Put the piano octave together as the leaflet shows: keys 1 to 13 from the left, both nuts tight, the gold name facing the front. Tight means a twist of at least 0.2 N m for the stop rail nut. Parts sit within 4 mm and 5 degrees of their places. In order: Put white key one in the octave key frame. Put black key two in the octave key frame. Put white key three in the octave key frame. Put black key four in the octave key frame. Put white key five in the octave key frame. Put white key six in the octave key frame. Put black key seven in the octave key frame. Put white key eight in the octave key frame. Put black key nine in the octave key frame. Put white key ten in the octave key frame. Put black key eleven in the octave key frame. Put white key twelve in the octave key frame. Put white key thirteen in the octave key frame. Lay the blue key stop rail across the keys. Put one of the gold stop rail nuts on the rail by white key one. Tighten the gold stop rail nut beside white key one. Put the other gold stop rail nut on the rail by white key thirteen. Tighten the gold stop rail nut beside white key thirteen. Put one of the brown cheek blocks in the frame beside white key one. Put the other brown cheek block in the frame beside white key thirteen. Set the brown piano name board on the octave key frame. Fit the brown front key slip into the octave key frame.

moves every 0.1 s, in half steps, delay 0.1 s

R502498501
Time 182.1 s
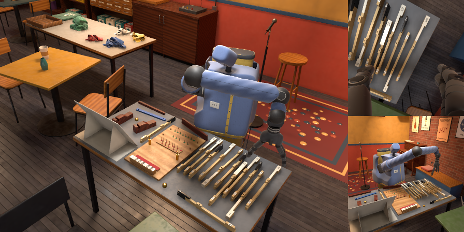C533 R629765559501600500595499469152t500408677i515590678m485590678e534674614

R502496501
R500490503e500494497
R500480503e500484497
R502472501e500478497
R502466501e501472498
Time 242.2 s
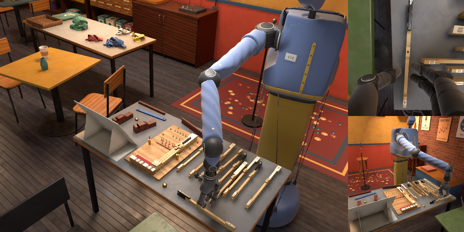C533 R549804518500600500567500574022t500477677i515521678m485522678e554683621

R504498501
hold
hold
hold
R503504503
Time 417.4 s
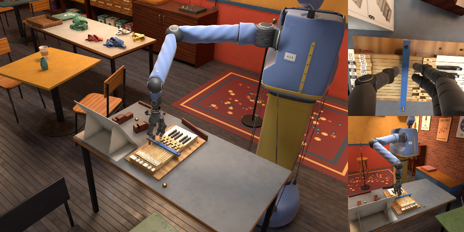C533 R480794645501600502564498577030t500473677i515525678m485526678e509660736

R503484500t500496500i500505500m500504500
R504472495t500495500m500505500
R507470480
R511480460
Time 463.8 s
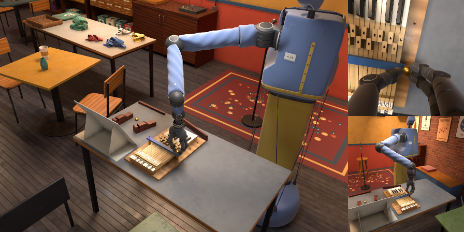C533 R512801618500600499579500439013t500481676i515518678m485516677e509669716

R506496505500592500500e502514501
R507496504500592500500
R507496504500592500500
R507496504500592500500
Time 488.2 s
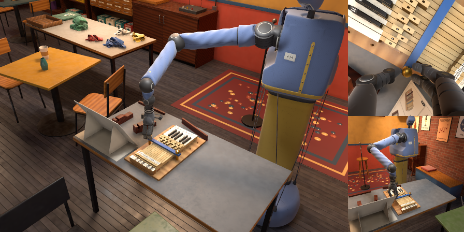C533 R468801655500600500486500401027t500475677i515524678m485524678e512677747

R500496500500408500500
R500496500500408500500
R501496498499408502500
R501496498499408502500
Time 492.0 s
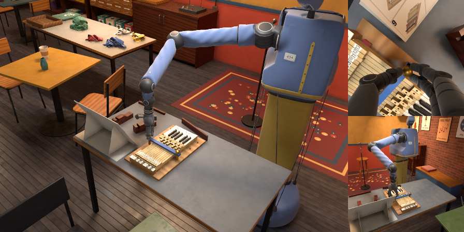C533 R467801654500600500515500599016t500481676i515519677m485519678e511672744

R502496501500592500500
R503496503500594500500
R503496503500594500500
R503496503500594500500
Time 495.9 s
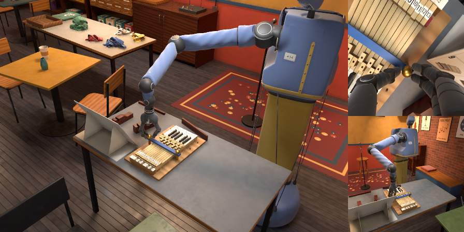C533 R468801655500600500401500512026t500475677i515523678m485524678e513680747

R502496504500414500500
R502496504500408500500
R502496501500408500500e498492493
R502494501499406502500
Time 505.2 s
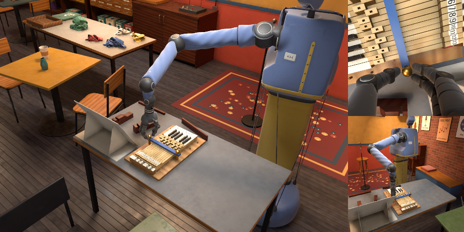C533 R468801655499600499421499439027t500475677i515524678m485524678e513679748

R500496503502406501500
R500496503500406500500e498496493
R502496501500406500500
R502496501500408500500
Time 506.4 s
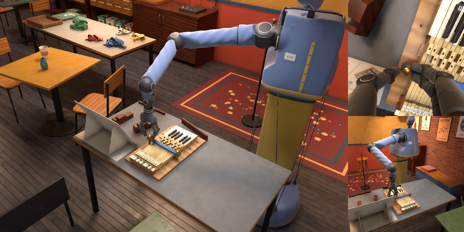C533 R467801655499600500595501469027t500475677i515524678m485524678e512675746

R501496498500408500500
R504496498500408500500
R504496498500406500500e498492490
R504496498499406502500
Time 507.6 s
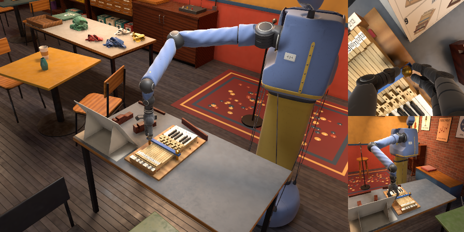C533 R468801654500600500474500596027t500475677i515524678m485524678e511672744

R504496501500412500500
R503494500500422500500t500505500i500496500m500496500
R503496503500452500500t500506500i500494500m500494500
R503496503500482500500t500506500m500494500
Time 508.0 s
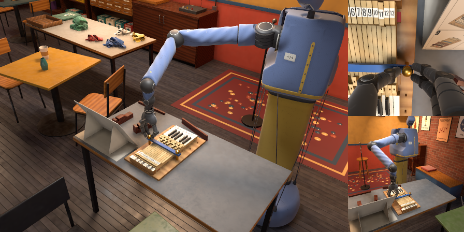C533 R468801654500600500422500563022t500477677i515522678m485522678e511669744

Rt500501500i500494500m500494500
Rt500503499i500498499m500498499
R504498501t500507497i500496498m500496498
Rt500511496i500494497m500493497
Rt500512495i500493497m500492497
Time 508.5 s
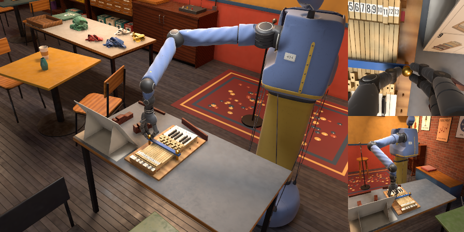C533 R468801654500600500420500560017t500479677i515519678m485519679e511669744

R504496501500504500500t500511496
R503496500500530500500i500493498m500492497
R502496501500562500500
R502496501500582500500
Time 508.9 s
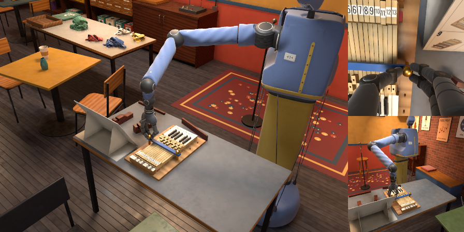C533 R468801654500600500427500568015t500481677i515518678m485519678e511670744

R500496500500590500500
R500496500502594501500
R502496501502596501500
R502496501499594502500
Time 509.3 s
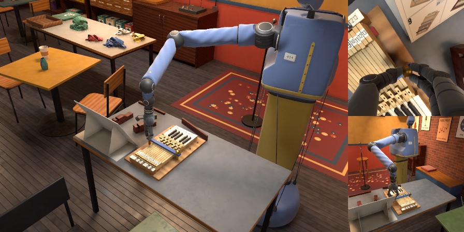C533 R468801654500600500476500597015t500481677i515518678m485519678e511672744

R502496501499592502500
R500496503500594500500e499506492
R502496501500594500500
R502496501500594500500
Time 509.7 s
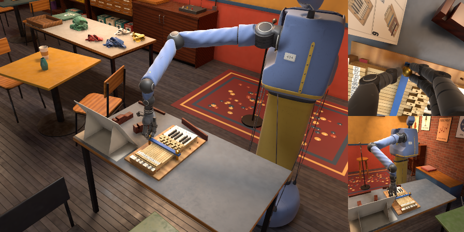C533 R467801654499600500554500584015t500481677i515518678m485519678e511673745

R503496503500594500500
R503496503500592500500
R503496503500592500500
R503496503499592502500
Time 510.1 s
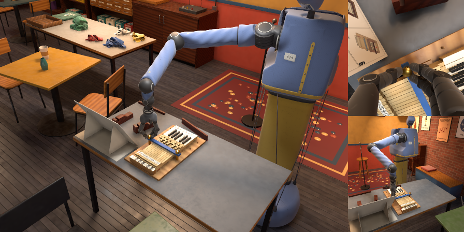C533 R467801655500600500596500528015t500481677i515518678m485519678e511674745

R503496503499594502500e500502497
R503496503500594500500
R503496503500594500500
R503496503500592500500
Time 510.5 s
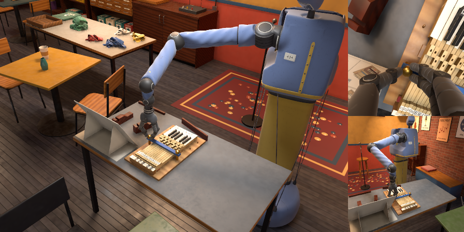C533 R467801655499600500590501457015t500481677i515518678m485519678e512675746

R504496501498594499500
R504496501500594500500
R504496501500594500500
R504496501500594500500
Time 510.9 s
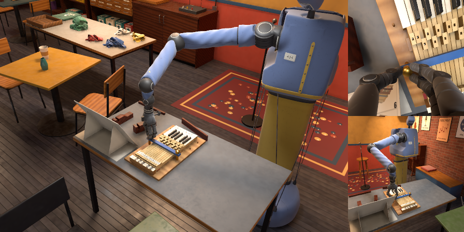C533 R467801656500600500540500408015t500481677i515518678m485519678e512676747

R504496501500594500500
R504496501499594502500e500508494
R504496501499592502500
R503496500500592500500
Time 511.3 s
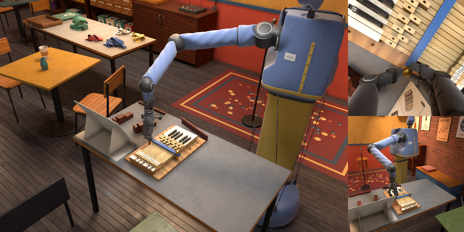C533 R468801656500600500469500405015t500481677i515518678m485519678e512678747

R503496500500594500500
R504496498500594500500
R503496500500592500500e499506492
R503496500500592500500
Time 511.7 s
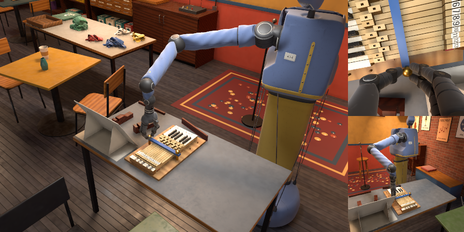C533 R468801655500600500414500448015t500481677i515518678m485519678e513679748

R503496500500588500500
R503496500500574500500
R503496500500542500500
hold
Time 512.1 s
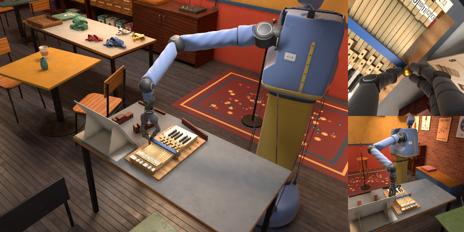C533 R468801655500600500401500510015t500481677i515518678m485519678e513680747

hold
Rt500510496
Rt500505499i500497499m500496499
Rt500499500i500501500m500501500
Rt500498500i500502500m500502500
Rt500497500i500503500m500503500
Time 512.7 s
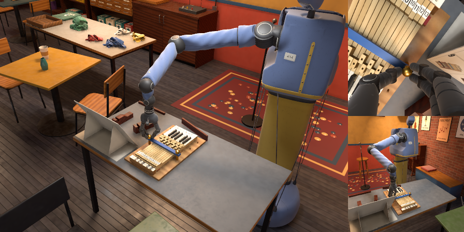C533 R468801655500600500401500516018t500479677i515519678m485520678e513680747

Rt500497500i500504500m500504500
Rt500496500i500504500
hold
hold
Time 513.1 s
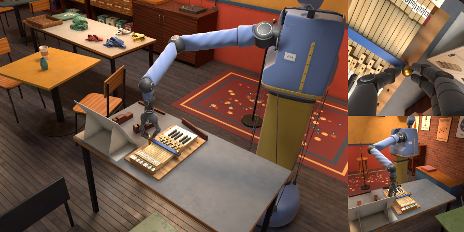C533 R468801655500600500401500516026t500475677i515523678m485523678e513680747

hold
hold
R503496503499480502500
R503494503499448502500
R502494504500424500500
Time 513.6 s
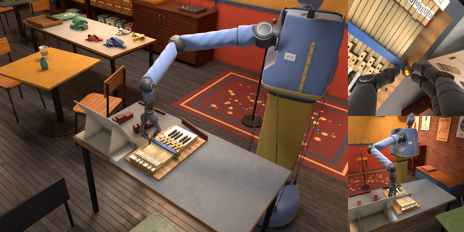C533 R468801655499600500400499504028t500474677i515524678m485524678e513680748

R500494503500414500500
R500496503500410500500
R502498504502410501500e498494493
R502496504502408501500
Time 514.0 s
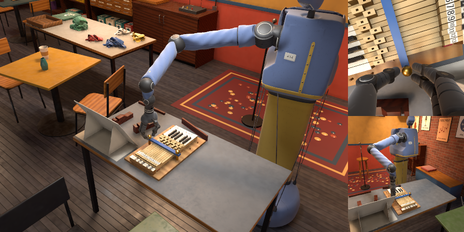C533 R468801655500600500419500442028t500474677i515524678m485524678e513679748

R502494501500408500500
R502496501500408500500
R500496503500408500500
R499496502500408500500
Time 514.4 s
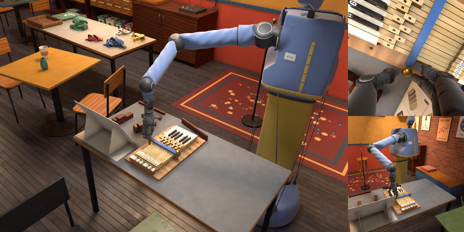C533 R468801656500600500477500403028t500474677i515524678m485524678e512678747

R500496500500408500500
R501496498500408500500e498492490
R501496498500408500500
R501496498500410500500
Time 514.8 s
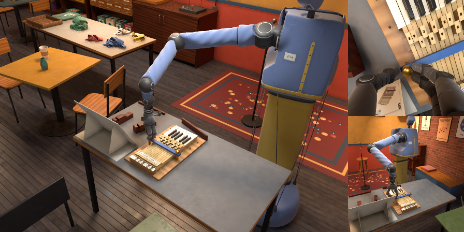C533 R467801656500600500538500408028t500474677i515524678m485524678e512676747

R503498500499410502500
R501494498499408502500
R501494498502408501500
R501496498502408501500
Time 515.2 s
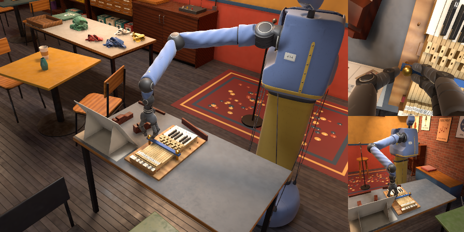C533 R467801655500600499589500454028t500474677i515524678m485524678e512675746

R503498500500408500500
R504496498500404500500
R504496498499404502500e496494489
R504496498499404502500
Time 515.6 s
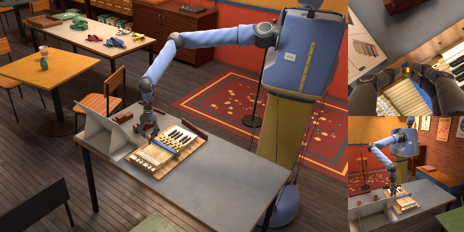C533 R467801654500600500594500534028t500474677i515524678m485524678e512675745

R504494498500406500500
R504496501500412500500
R504496501500430500500
R504496501500464500500
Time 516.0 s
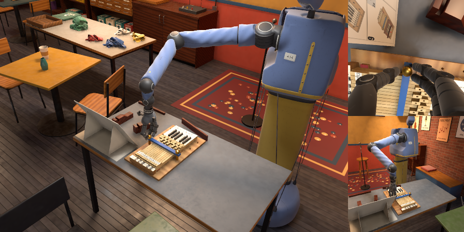C533 R467801654500600500552500585028t500474677i515524678m485524678e511673745

R503496500500490500500t500506500i500495500m500494500
R503496500
Rt500506500i500495500m500494500
Ri500495500m500499500
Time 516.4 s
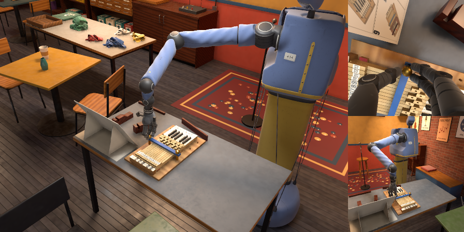C533 R467801654500600500543500590019t500479677i515520678m485520679e511673744

Rt500504498i500498499m500497498
Rt500514494i500490496m500489496
Rt500521490i500485493m500483493
Rt500520491i500485494
R502496501499510502500m500486495
R502494501499540502500
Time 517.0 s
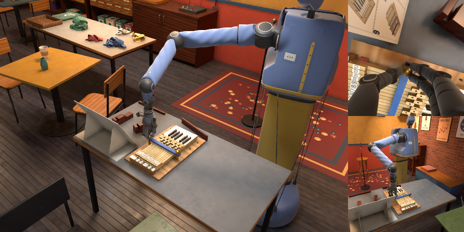C533 R467801654500600500543500590014t500481676i515518678m485517677e511673744

R500494503500568500500m500485495
R500496503500586500500t500522490i500483493m500483493
R502496504500592500500t500525488i500480492m500481492e500504494
R502496504500594500500t500527487m500480491
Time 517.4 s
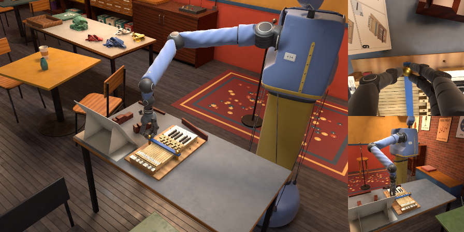C533 R467801654500600500579500561014t500481676i515518678m485517678e511674745

R502494504500598500500m500481492
R502494504500596500500t500526487
R503496505500594500500
R505496504500592500500
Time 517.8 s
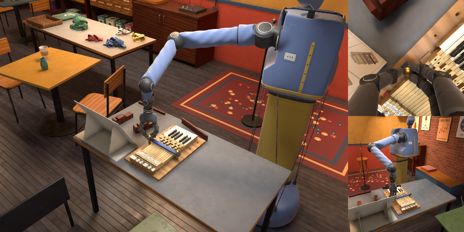C533 R467801655500600499600500493013t500482676i515518678m485517677e512674746

R505494504500592500500
R505494504500592500500
R506496502500592500500e498504490
R506494502500592500500i500479491
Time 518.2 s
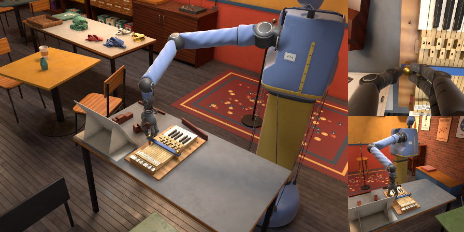C533 R467801655499600499571500430013t500482676i515518678m485517677e512676747

R506494502500592500500
R506496502500592500500
R506496500500592500500
R506496500500592500500
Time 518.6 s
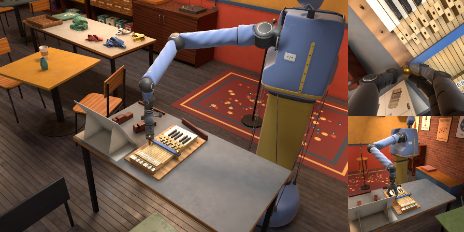C533 R467801656499600500508500400013t500482676i515518678m485517677e512676747

R506494500498592499500
R506496500498592499500
R504496498500592500500
R503496500500594500500t500525488i500483492m500477491e499508492
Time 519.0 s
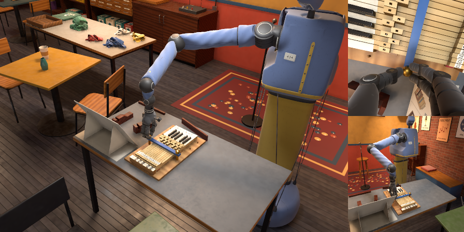C533 R468801655500600500442500419013t500482676i515516677m485519678e513678748

R500496500500594500500
R499498504500594500500i500487494m500473489
R499502504500590500500i500495499m500472488
R498504506500580500500t500516493i500500501m500473488
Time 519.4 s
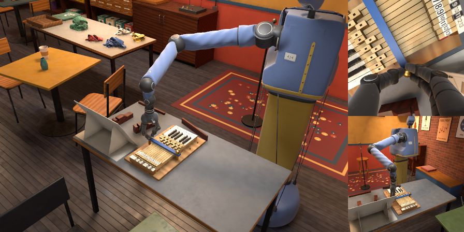C533 R469800654500600500403500476004t500487673i515506673m485521679e513679747

R500510506500552500500t500511496i500499500m500483494
R502510504502520501500t500512495m500483494
hold
Rt500514493i500499500m500483493
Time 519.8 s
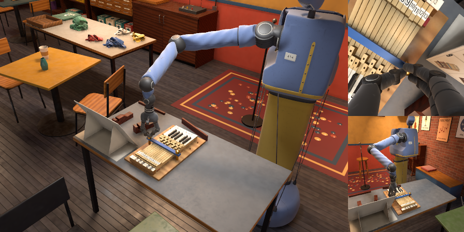C533 R468799654499600500401500516000t500491672i515502671m485516677e513680748

R502510504500500500500m500482493
Rt500509496i500503502m500487495
Rt500497501i500513505m500497498
Rt500486504i500521507m500506501
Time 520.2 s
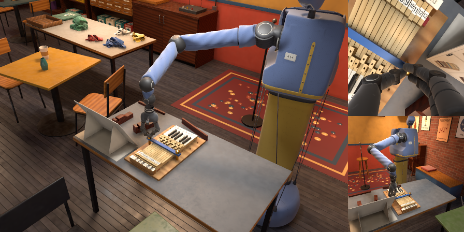C533 R468799655499600500401500517000t500491672i515502671m485516677e513680748

Rt500483504i500523507m500508501
Rt500483504i500527508m500509501
Rt500493502i500530510m500507501
Rt500499500i500532510m500502500
